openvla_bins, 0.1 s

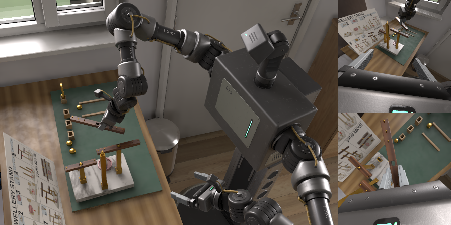R -258 47 1581, -49 48 72, 23 -73 64, 19. L 56 236 1315, -73 -17 66, 66 -43 61, 110. Base. Camera 1503, 9 -64 -76

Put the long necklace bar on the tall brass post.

133 133 112 130 119 117 0 128 128 128 128 128 128 255 128 128 128
